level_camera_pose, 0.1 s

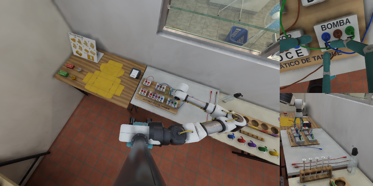R 348 1021 322, 1 100 1, 38 0 -93, 34, tips 0 -39 200, 14 7 200, -13 8 199. Base. Camera 1159, -1 93 36, 100 1 0
R587755330501600501538500407034t500500500i500500500m500500500 B500500500

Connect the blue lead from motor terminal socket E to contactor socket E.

R591739331501600500528500404034t500499500
